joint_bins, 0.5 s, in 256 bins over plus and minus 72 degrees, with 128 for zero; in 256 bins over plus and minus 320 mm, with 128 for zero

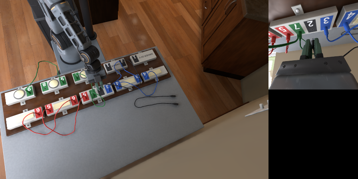R joints -18 -9 140 -23 22 39, 402 83 89, 48 0 -88, 1 100 1, 11. Torso joints 403. Base. Camera 774 31 867, -33 26 -91, 41 91 11

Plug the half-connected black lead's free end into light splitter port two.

128 136 132 108 118 148 0 128 128 128 128
